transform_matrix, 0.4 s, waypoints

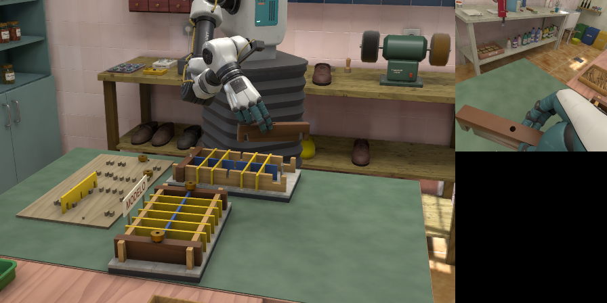R 572 -275 217, 11 42 -90, 97 -24 1, 18, tips 15 29 124, 24 62 125, 6 62 125, -9 38 59, -21 39 54. Base. Camera 1788 -937 640, -86 39 -34, 42 91 0
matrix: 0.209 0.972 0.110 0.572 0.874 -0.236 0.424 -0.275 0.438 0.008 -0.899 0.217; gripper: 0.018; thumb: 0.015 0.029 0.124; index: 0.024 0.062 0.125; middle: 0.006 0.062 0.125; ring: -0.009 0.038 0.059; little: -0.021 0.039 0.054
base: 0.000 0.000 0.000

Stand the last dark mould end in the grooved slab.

matrix: -0.207 0.974 -0.094 0.544 0.876 0.227 0.426 -0.246 0.436 0.006 -0.900 0.218; gripper: 0.003; thumb: 0.018 0.053 0.115; index: 0.021 0.048 0.121; middle: 0.006 0.052 0.121
